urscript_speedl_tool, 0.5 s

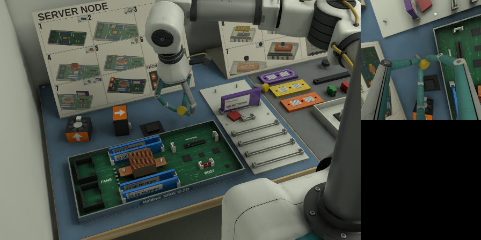R -7 678 814, 12 97 23, -42 26 -87, 17, tips 0 -6 198, 17 10 199, -16 8 199. Camera 1575, -1 66 75, 100 2 0

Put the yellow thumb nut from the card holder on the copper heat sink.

speedl(in_tool([0.028, 0.214, -0.059, -1.28, -0.02, -0.01]), a=5)
rq_move(252)
set_thumb([0.000, 0.000, 0.000])
set_index([0.000, 0.000, 0.000])
set_middle([0.000, 0.000, 0.000])
